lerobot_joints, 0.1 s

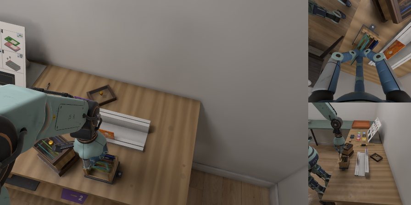R joints -3 12 126 -5 37 3, 357 7 962, -3 -5 -100, 100 7 -3, 0, tips 0 -9 146, 5 3 145, -5 3 146. Torso joints 285. Base. Camera 97 -197 1701, 59 9 -80, 28 -95 10
{"j1.pos": -2.8, "j2.pos": 11.6, "j3.pos": 125.8, "j4.pos": -4.8, "j5.pos": 37.2, "j6.pos": 2.9, "grip.pos": 0, "thumb_x.pos": 0.0, "thumb_y.pos": -9.0, "thumb_z.pos": 145.8, "index_x.pos": 4.8, "index_y.pos": 2.8, "index_z.pos": 145.3, "middle_x.pos": -5.1, "middle_y.pos": 2.8, "middle_z.pos": 145.7, "t1.pos": 284.6, "forward.pos": 0.0, "left.pos": 0.0, "turn_left.pos": 0.0}

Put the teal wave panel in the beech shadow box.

{"j1.pos": -3.3, "j2.pos": 12.1, "j3.pos": 126.3, "j4.pos": -6.5, "j5.pos": 35.9, "j6.pos": 4.8, "grip.pos": 20, "thumb_x.pos": 0.0, "thumb_y.pos": 14.3, "thumb_z.pos": 130.6, "index_x.pos": -23.6, "index_y.pos": -14.2, "index_z.pos": 120.1, "middle_x.pos": 22.6, "middle_y.pos": -12.6, "middle_z.pos": 120.3, "t1.pos": 284.6, "forward.pos": 0.0, "left.pos": 0.0, "turn_left.pos": 0.0}
